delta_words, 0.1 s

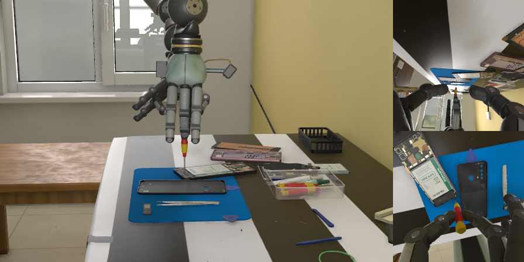R -21 247 1093, -2 100 -9, -3 -9 -100, 5, tips 0 -12 144, 23 78 145, 0 11 146, -23 78 145. L -35 266 1324, 4 70 -71, 100 0 6, 29, tips 0 25 129, 23 -102 129, 0 -22 131, -23 -103 129. Base. Camera 1051, 0 22 97, 100 0 0

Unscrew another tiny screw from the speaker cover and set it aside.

R up 1 cw 28 close 5t500518491i500500499m500471484r500500500 L right 0 open 1t500501500i500500500m500500500r500501501
